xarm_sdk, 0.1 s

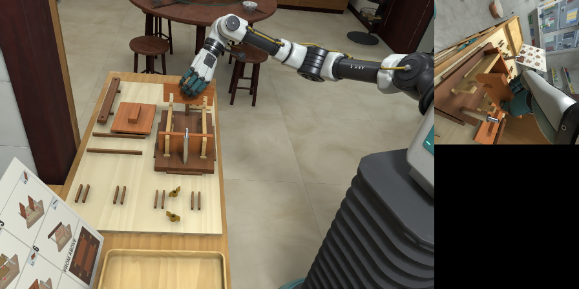R 496 -563 163, 52 -16 -84, 26 97 -2, 8, tips 15 34 124, 21 57 125, 4 56 125, -12 55 122, -28 53 109. Base. Camera 776 415 777, -29 -72 -63, -95 30 10
arm.set_servo_cartesian([496.0, -563.5, 162.7, -178.4, 33.0, 166.1])
arm.set_gripper_position(71)
arm.move_thumb(15.4, 33.5, 124.0)
arm.move_index(20.5, 57.0, 125.2)
arm.move_middle(3.6, 56.1, 125.0)
arm.move_ring(-12.2, 54.9, 121.8)
arm.move_little(-27.7, 53.0, 108.7)
base.move(0.0, 0.0, 0.0)

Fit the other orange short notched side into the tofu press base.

arm.set_servo_cartesian([497.7, -561.4, 156.8, -175.5, 32.8, 171.2])
arm.set_gripper_position(0)
arm.move_thumb(14.7, 40.5, 122.0)
arm.move_index(21.0, 52.7, 124.1)
arm.move_middle(4.0, 53.6, 124.2)
arm.move_ring(-12.6, 54.2, 121.1)
arm.move_little(-27.7, 53.6, 109.2)
